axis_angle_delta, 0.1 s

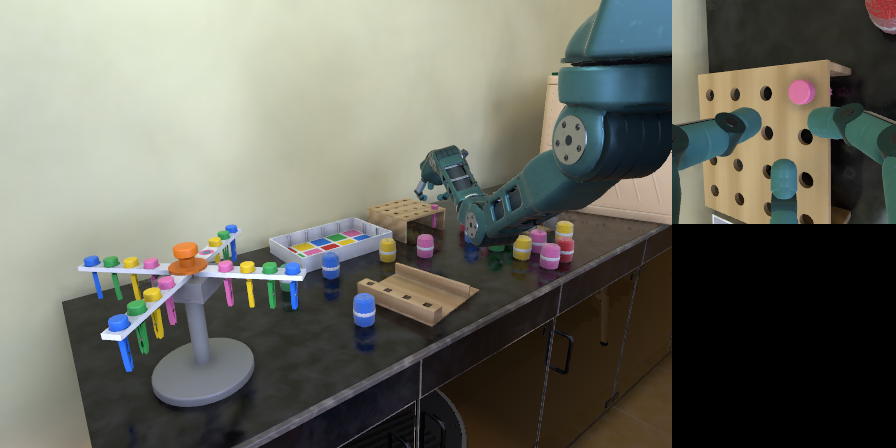R 642 -456 135, 43 -45 -78, -54 56 -63, 35, tips 0 -26 153, 23 13 152, -22 13 153. Base. Camera -79 630 475, 69 -65 -32, -69 -72 -4

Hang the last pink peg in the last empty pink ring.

position: -0.2 -1.2 -0.3; rotation: -0.04 -0.15 -0.99 0.9; thumb: 0.0 0.0 0.0; index: 0.0 0.1 0.0; middle: 0.0 0.1 0.0
base: 0.0 0.0 0.0
